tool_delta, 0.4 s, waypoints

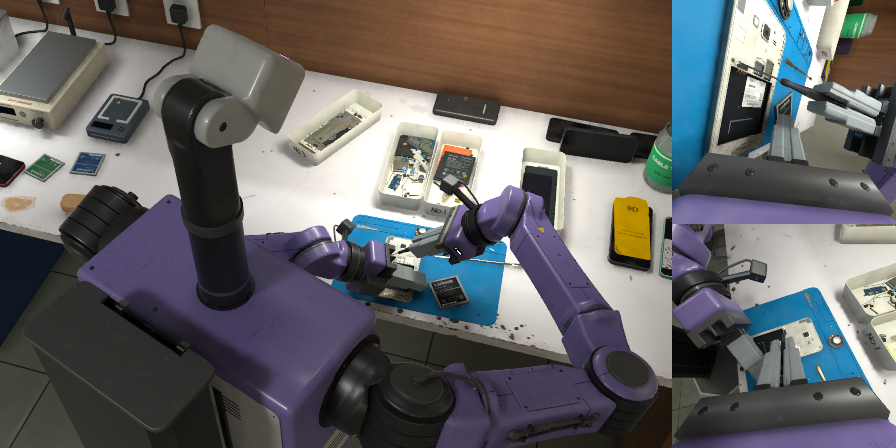R 146 1091 912, -65 71 27, 39 0 92, 7. L 142 1132 867, 88 47 7, 47 -88 -5, 0. Base. Camera 1165, 0 75 66, 100 0 0

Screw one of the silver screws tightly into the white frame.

R498500501500500500493 L500500500 B500500500
